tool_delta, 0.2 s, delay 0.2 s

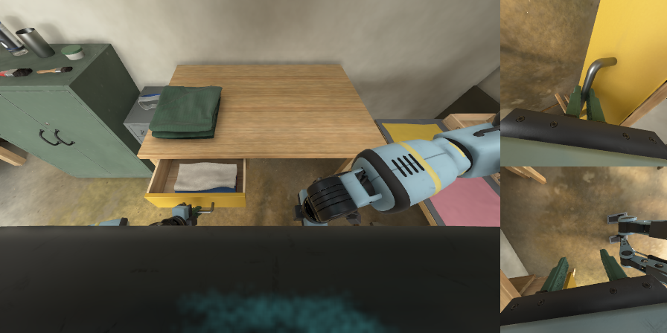R 156 514 135, 0 100 7, 1 7 -100, 60. L -212 669 214, 25 74 62, -1 -64 77, 12. Base. Head 0 57. Camera 1353, 0 84 54, 100 0 0

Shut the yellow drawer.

R500500500 L508545534499500500488
